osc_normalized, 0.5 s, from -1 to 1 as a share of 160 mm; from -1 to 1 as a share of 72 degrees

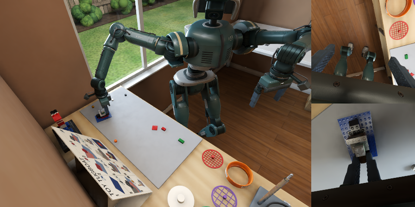R 34 -656 50, 0 -1 -100, -98 -21 1, 14. L 475 21 310, 0 0 -100, 0 -100 0, 110. Base. Camera 851 -540 797, -71 18 -68, 28 96 -4

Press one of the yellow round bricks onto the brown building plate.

[0.004, 0.012, -0.078, 0.018, -0.001, -0.001, 1.00, 0.000, 0.000, 0.000, 0.000, 0.000, 0.000, -1.00, 0.000, 0.000, 0.000]
